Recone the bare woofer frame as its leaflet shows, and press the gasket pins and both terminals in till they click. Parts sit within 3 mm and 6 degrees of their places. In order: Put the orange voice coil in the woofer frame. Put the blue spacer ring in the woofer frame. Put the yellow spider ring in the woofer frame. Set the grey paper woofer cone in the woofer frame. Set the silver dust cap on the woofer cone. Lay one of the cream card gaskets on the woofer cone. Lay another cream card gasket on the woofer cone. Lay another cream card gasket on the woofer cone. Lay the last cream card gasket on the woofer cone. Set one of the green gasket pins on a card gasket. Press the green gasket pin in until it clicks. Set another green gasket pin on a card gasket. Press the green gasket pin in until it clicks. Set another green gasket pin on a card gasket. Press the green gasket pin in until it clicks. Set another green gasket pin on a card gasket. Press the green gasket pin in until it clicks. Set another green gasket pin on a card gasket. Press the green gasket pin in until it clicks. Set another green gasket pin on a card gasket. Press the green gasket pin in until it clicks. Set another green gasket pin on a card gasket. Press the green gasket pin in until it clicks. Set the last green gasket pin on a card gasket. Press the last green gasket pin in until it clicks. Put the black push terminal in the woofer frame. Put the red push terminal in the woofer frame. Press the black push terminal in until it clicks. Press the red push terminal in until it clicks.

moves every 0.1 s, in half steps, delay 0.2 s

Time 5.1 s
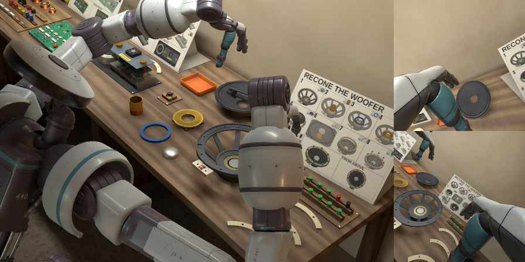C537 R560714520501600500561500579119t521486652i530630654m506630655e541739417 L538723655500600500438500422119t522514652i530370654m506370654e417712658

hold
R500496500 L500496500e503506499
R498484499e502488501 L498484499e512516495
R498470499e502476501 L499468497e520514491
R498458499e502464501 L499456497e523506486
R499450497e500454500 L499448497e522494483
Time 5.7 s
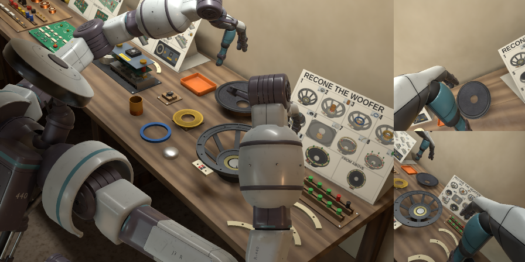C537 R560712519501600500561500579119t521486652i530630654m506630655e541738417 L538720655500600499438500422119t522514652i530370654m506370654e418713658

R499448497501500498500e498448499 L500446500503500499500e519486483
R500452500e498450496 L500450500e514480485
R499456502e498452496 L500456500e513476487
R499456502e498454499 L500458500e510476487
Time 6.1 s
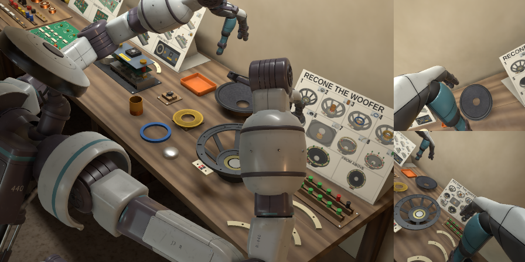C537 R559701519501600500561499579119t521486652i530630654m506630655e541729417 L538709654501600500438501422119t522514652i530370654m506370654e422712654

R500458500e498456499 L500458500e510476487
R500454500e498452496 L503456499e511474486
R500454500e498450496 L501454498e511472486
R500454500e498452496 L500454500e511472486
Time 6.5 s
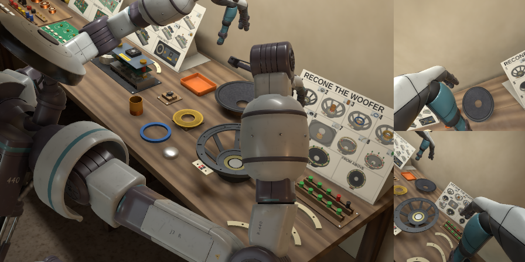C537 R560692519501600500561499579119t521486652i530630654m506630655e540718417 L538700655501600500438501422119t522514652i530370654m506370654e425707652

R502454501e498454496 L499456502e512474484
R502456501e498452496 L502458501e513476482
R502460501e498456496 L502462501e513478482
R501470503e498466499 L500470500e510484483
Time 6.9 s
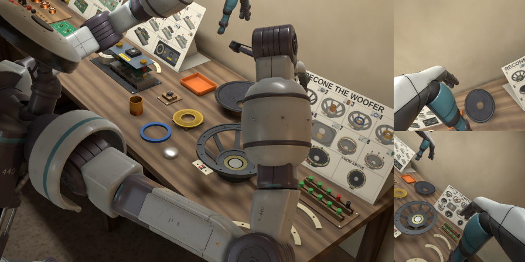C537 R560682519501600500561499579119t521486652i530630654m506630655e540708416 L538690654501600500438501422119t522514652i530370654m506370654e427701648

R501482503499500502500 L502486501499500502500e515500483
R502496501 L502500501e515514486
hold
hold
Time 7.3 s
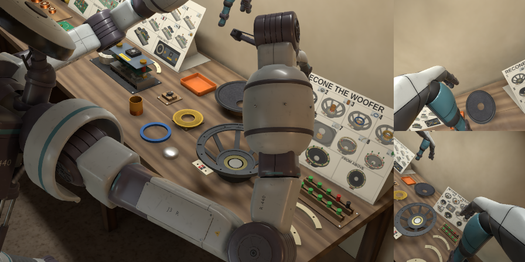C537 R560676519500600500561500579119t521486652i530630654m506630655e539700415 L538685655500600499438500422119t522514652i530370654m506370654e430698645

L500496500
hold
B500501499
B499504494
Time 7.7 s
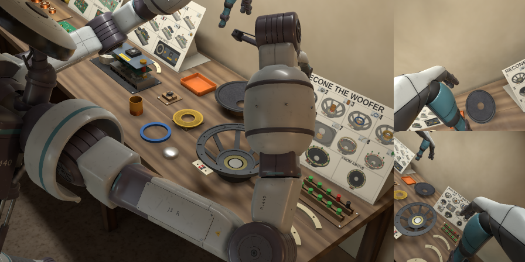C537 R560677519500600500561500579119t521486652i530630654m506630655e539700415 L538685655500600500438500422119t522514652i530370654m506370654e431700644

B499508486
R497498501 B498514476
B498520468
B497525460
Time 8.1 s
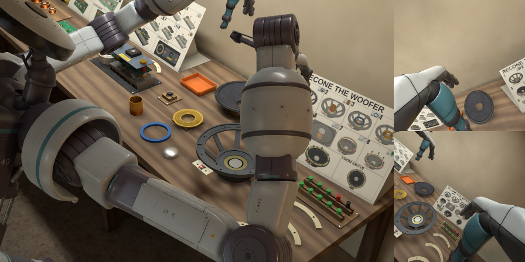C537 R559677516500600500563500577119t521486652i530630654m506630655e536700413 L541686652500600500436500423119t522514652i530370654m506370654e432700644

B497529453
B497532447
B497535443
B497536441
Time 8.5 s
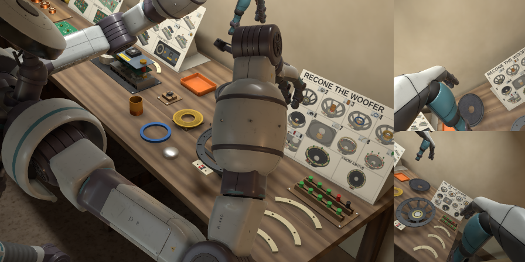C537 R550677501500600500572500569119t521486652i530630654m506630655e517700403 L549685638500600500427500432119t522514652i530370654m506370654e439700643

B497537439
B497538438
B497537439
B497535442
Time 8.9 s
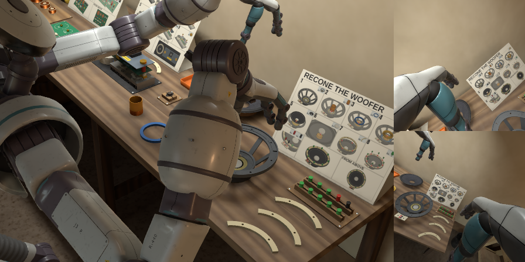C537 R534677481500600500583500555119t521486652i530630654m506630655e486700391 L557685616500600500416500446119t522514652i530370654m506370654e451700641

B497532447
B497529452
B497526458
B498521465
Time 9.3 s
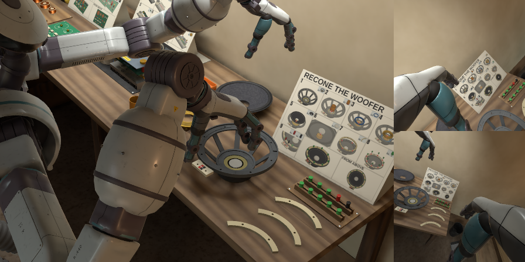C537 R515676464500600500592500539119t521486652i530630654m506630655e446700383 L562685593500600500408500462119t522514652i530370654m506370654e463700636

B498516474
B499510483
B499505492
hold
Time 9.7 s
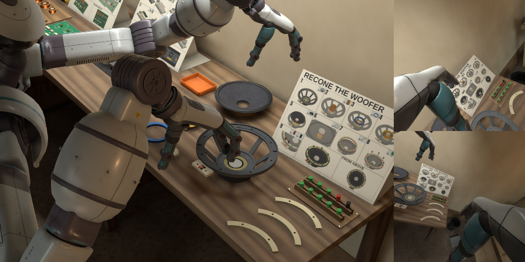C537 R505676458501600500595500531119t521486652i530630654m506630655e430700383 L563685582500600500405500470119t522514652i530370654m506370654e468700633

hold
hold
hold
hold
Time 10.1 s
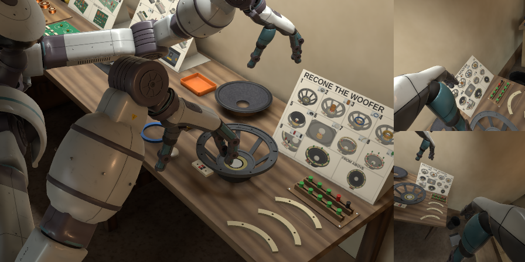C537 R505677457500600500595500531119t521486652i530630654m506630655e429700383 L563685581500600500405500470119t522514652i530370654m506370654e468700633

hold
R504502498
R508506498502502500500
R516512495504502502500
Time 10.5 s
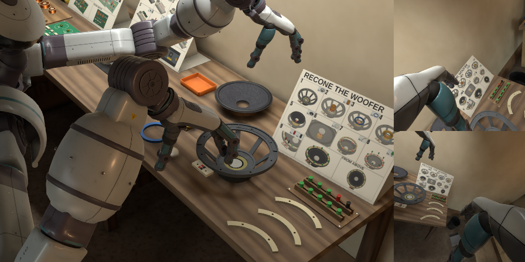C537 R505676458500600500595500531119t521486652i530630654m506630655e429700383 L563685582500600500405500470119t522514652i530370654m506370654e468700633

R522518493504502502500
R530522492506504502500e508528504
R536528492508504502500e514538507
R544532491508504502500e517538509
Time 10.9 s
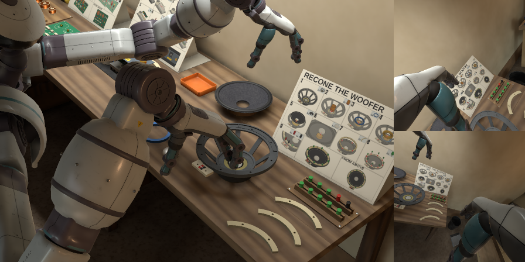C537 R508679456499600502596500530119t521486652i530630654m506630655e430702383 L563685582500600500405500470119t522514652i530370654m506370654e468700633

R550542493508506502500e521540513
R554544497508506502500e523544515
R558552503508506502500e527548518
R563556508508504502500e527548520
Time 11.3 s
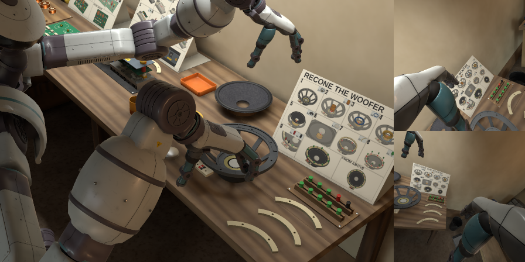C537 R518687455498600509597500526119t521486652i530630654m506630655e433709385 L563685582500600500405500470119t522514652i530370654m506370654e468700633

R567562516508504504500e536550526
R572562524508504504500e542550532
R574566534506502502500e546550537
R575568542504500502500e549546541
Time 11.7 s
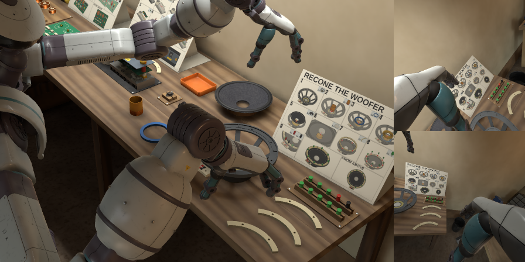C537 R531699457495599515597501523119t521486652i530630654m506630655e439719389 L563685581500600500405500470119t522514652i530370654m506370654e468700633

R573568554e551542543
R574566562502500500500e553536547
R572562570500498500500e553534549
R567558578498496498500e555524551
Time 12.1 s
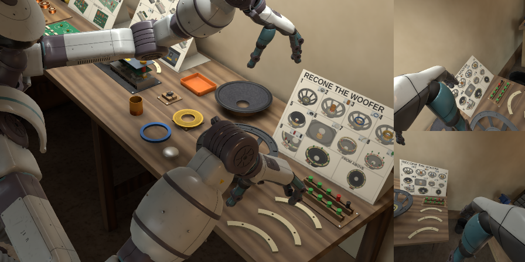C537 R547713467493598518597503523119t521486652i530630654m506630655e450728397 L563685581500600500405500470119t522514652i530370654m506370654e468700633

R563554584496496496500e553518551
R559548587496496496500e553512553
R555542587494494496500e551506553
R549538587492494494500e549502553
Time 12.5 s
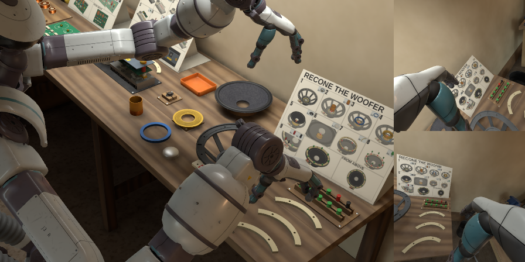C537 R563726485492598516597504526119t521486652i530630654m506630655e465733412 L563685582500600500405500470119t522514652i530370654m506370654e468700633

R545530583492494492500e545498549
R539526580492494492500e541496548
R532522574492494494500e539492544
R528516568492494492500e534490540
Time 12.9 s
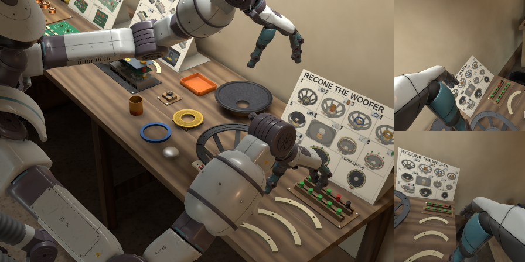C537 R573733502494599509595503530119t521486652i530630654m506630655e476733423 L563685582500600500405500470119t522514652i530370654m506370654e468700633

R526514559494496492500e528490534
R519508551494496494500e524490531
R514506541494496494500e520490525
R512506531496496494500e513494519
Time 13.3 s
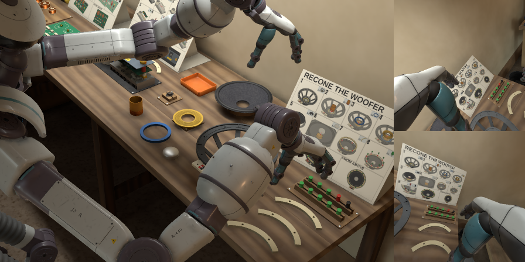C537 R579736515498600503594501533119t521486652i530630654m506630655e483731431 L563685582500600500405500470119t522514652i530370654m506370654e468700633

R509502521498498496500e509494512
R505502514
hold
hold
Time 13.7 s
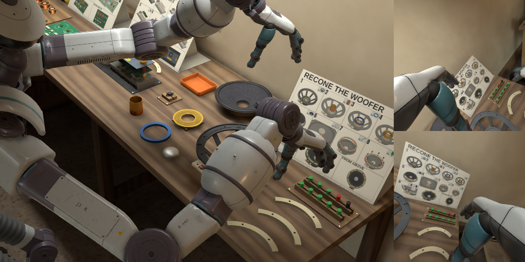C537 R581737520500600500594500535119t521486652i530630654m506630655e485729434 L563685582500600500405500470119t522514652i530370654m506370654e468700633

hold
hold
L483510513500502500500t500497501i500503501m500503500e490506529
L464522528500504500500t500494501i500507501m500507500e476508564
L443536548500508500500t500491501i500510501m500510500e456506603
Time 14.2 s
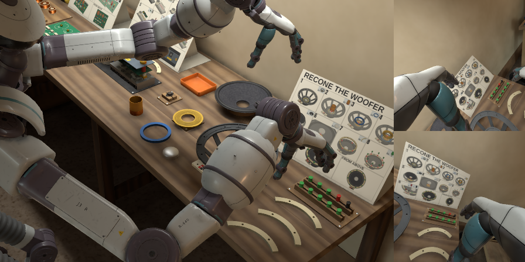C537 R581737520500600500594500535119t521486652i530630654m506630655e485729434 L563685582500600500405500470119t522514652i530370654m506370654e468700633

L425544559498510500500t500489500i500510500m500511500e439498626
L414552567498510502500t499489500i500509500m500511500e424496637
L408554568498512502500t499489500i500510500m500511500e421518621
L408554568498512502500t500490500i500510500m500511500e422544603
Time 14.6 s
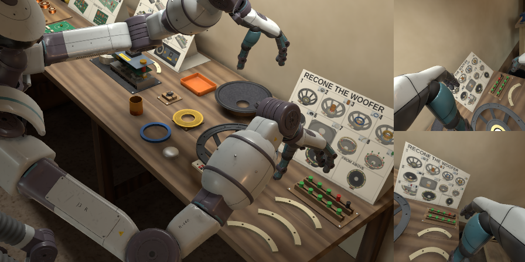C537 R581737520500600500594500535119t521486652i530630654m506630655e485729434 L552692590501600501403501475103t522504653i530381655m506380654e460701652

L408554568498512504500t500494500i500509500m500505500e421554591
L408558570498512504500t500496500i500503500m500505500e417556583
L408554570498512504500t500497500i500501500m500502500e409552582
L406554570498512504500t501484499i500508499m500506499e400546578
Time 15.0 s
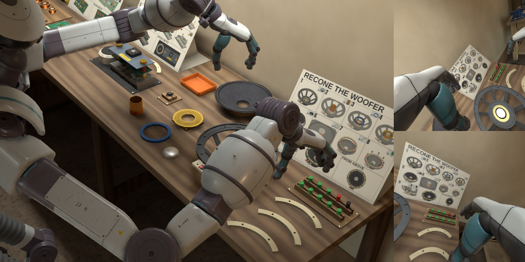C537 R581737520500600500594500535119t521486652i530630654m506630655e485730434 L533703604501600501402501483078t521491653i530394655m506393654e443708675

L406556568498512504500t500499500i500501500m500501500e394544574
L408554568498512502500t500502500e386538571
L408556568500512502500e378534567
L408554570500512502500e369526562
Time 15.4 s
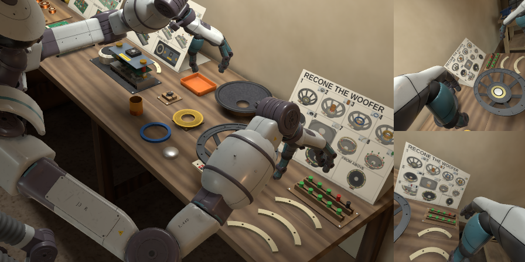C537 R581737520500600500594500535119t521486652i530630654m506630655e485729434 L512716620501600500400501493066t522484653i530398655m506397654e417720696

L406556570498512504500e359518557
L406556570498512504500e351506551
L408554568500512502500
L408556568500512502500
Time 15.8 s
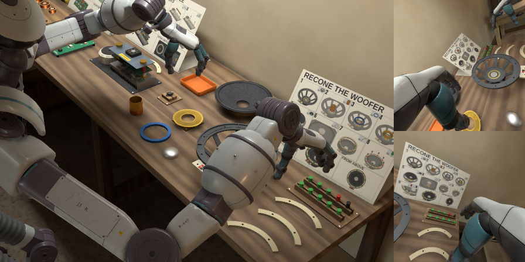C537 R581737520500600500594500535119t521486652i530630654m506630655e485729434 L493727635501600500400501501072t521488653i530396655m506396654e388724708

L408554568498512502500
L410552566498512502500
L414550563498510500500
L419556561498510500500
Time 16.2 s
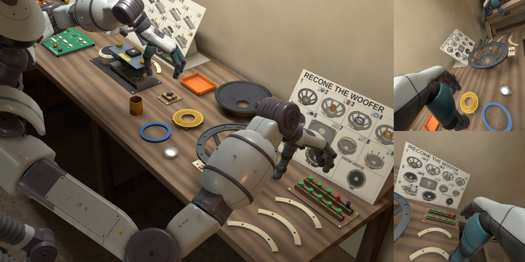C537 R581737520500600501594500535119t521486652i530630654m506630655e485729434 L476737647500600500400500509072t521488653i530396655m506396654e362720713

L423562559498510500500
L437568546498510502500
L454572535
L471578524500502500500
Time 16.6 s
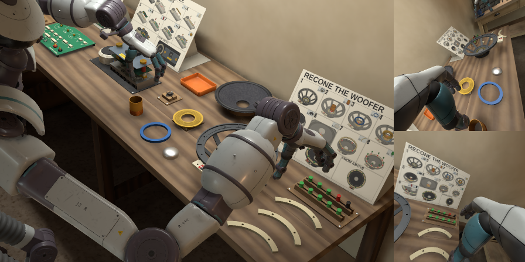C537 R581737520500600501594500535119t521486652i530630654m506630655e485729434 L457751661500600500402500518072t521488653i530396655m506396654e325696712

L481580515
L488568507
L496548502
L500526500
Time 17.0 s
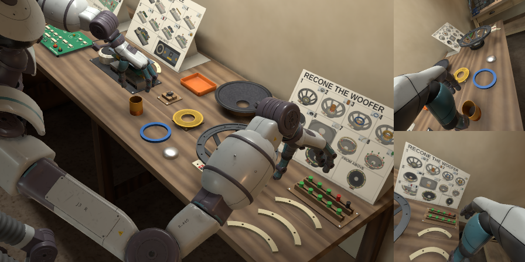C537 R581737520500600500594500535119t521486652i530630654m506630655e485729434 L452765665500600500402500520072t521488653i530396655m506396654e321692711

L500510500
hold
hold
L502514502
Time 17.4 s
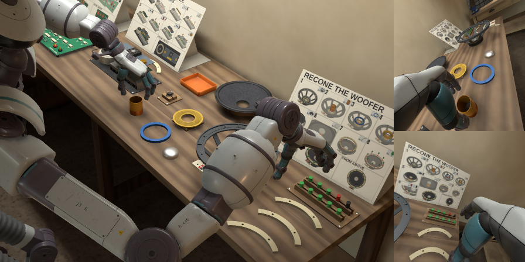C537 R581737520500600500594500535119t521486652i530630654m506630655e485729434 L451772666500600500402500520072t521488653i530396655m506396654e321693711

L502526502
L502534500
L502530500
L500528500500502500500
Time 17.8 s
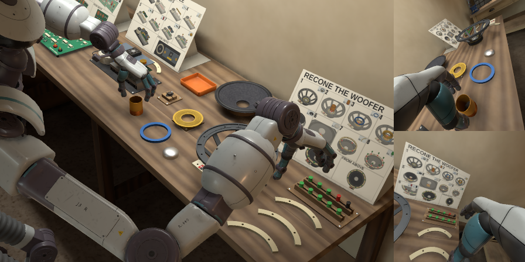C537 R581737520500600500594500535119t521486652i530630654m506630655e485729434 L451775666500600500402500520072t521488653i530396655m506396654e322694711

L500522500
L500514500
hold
hold
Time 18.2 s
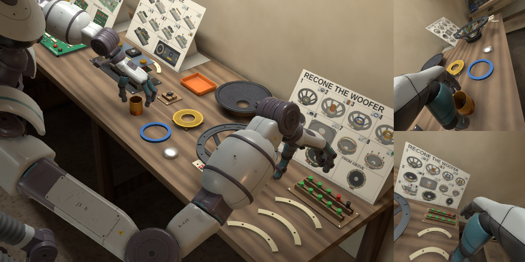C537 R581737520500600500594500535119t521486652i530630654m506630655e485729434 L452781666500600500402500521072t521488653i530396655m506396654e323696711

hold
Lt500496500i500503500m500503500
Lt500493500i500506500m500507500
Lt500490500i500509500m500510500
Lt500489500i500510500m500511500
Lt500495500i500506500m500502500
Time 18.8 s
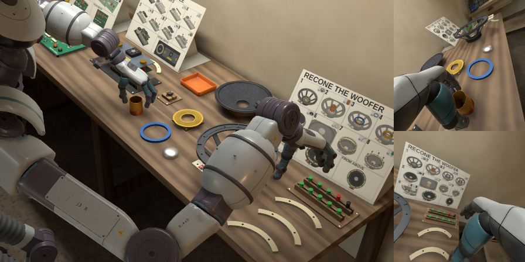C537 R581737520500600500594500535119t521486652i530630654m506630655e485729434 L452781666500600500402500521066t521485653i530399655m506399654e323697712

Lt500498500m500501500
Lt500493499i500505499m500502499
Lt501487498i500509498m500506499
L500492500
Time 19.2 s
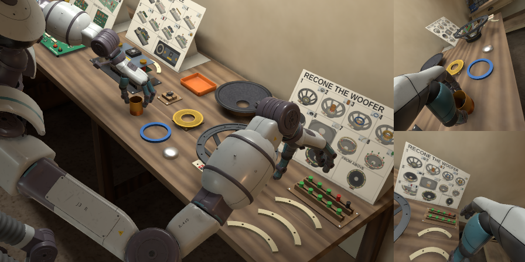C537 R581737520500600500594500535119t521486652i530630654m506630655e485729434 L452781666500600500402500521050t521477653i530407655m506406654e323697712

L500474500t501488498i500510498m500505499
L500450500t501488498i500511498
L500424500
L502404500t502487498m500502500
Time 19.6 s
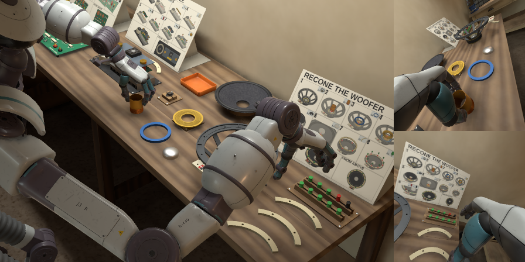C537 R581737520500600500594500535119t521486652i530630654m506630655e485729434 L452778666500600500402500521044t521474653i530408654m506412653e323696711

L506388498
L513392489
L527408476
L546432459
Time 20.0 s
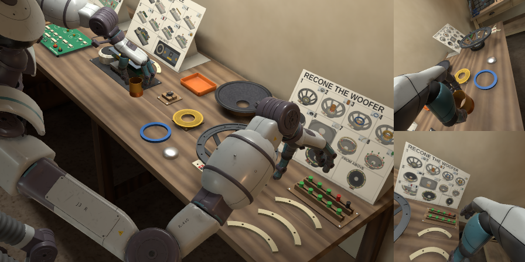C537 R581737520500600500594500535119t521486652i530630654m506630655e485729434 L452756666501600500402500520044t521474653i530408654m506412654e320690710

L565456444498502502500e606614524
L576476433
L582490429502502500500
L582498425502502500500
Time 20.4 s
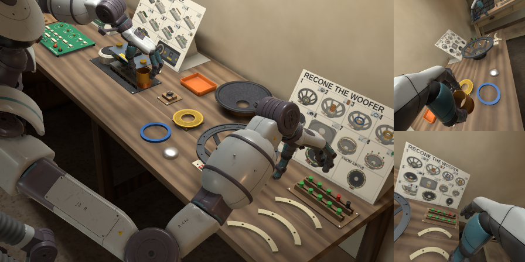C537 R581737520500600500594500535119t521486652i530630654m506630655e485729434 L462743656500600499402500521044t521474653i530408654m506412654e333704713

L587500417502504500500
L593500412e660570468
L597502412500504500500e654552461
L597502412
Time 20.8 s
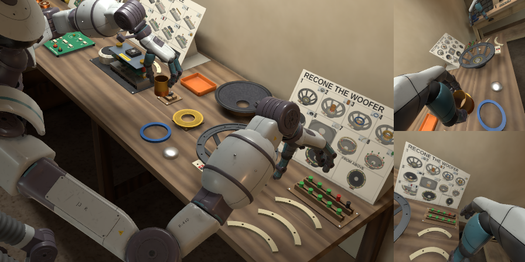C537 R581737520500600500594500535119t521486652i530630654m506630655e485729434 L480743640500600500403500523044t521474653i530408654m506412654e364726712

L595502410500504498500
L595500410
L595500412502502498500
L595500412502502498500
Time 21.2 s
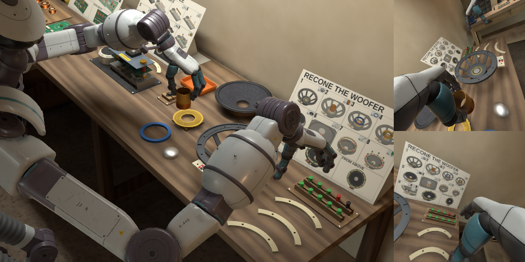C537 R581737520500600500594500535119t521486652i530630654m506630655e485729434 L500743621499600499403499526044t521474653i530408654m506412654e396736702

L597502412502504498500e606502432
L595504414t503487498m500503499e598496430
L589508419500504496500e586498429
L584516423e572504432
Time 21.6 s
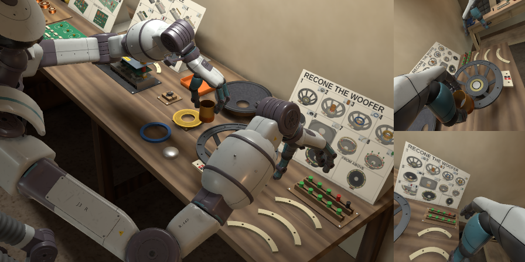C537 R581737520500600500594500535119t521486652i530630654m506630655e485729434 L522743600498600500404498528044t521474653i530408654m506412654e427737683

L570530436
L557546449500502498500
L542558463
L531566474
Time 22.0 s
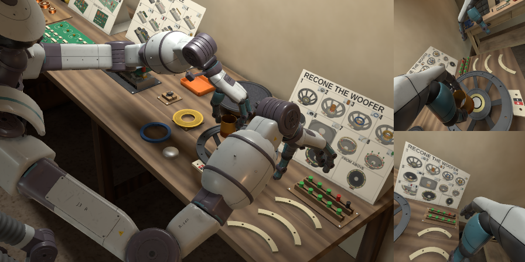C537 R581737520500600500594500535119t521486652i530630654m506630655e485729434 L537748586499600500404499530043t522474653i530408654m506413653e439739670

L519576485
L512578491
L504566496
L502544500
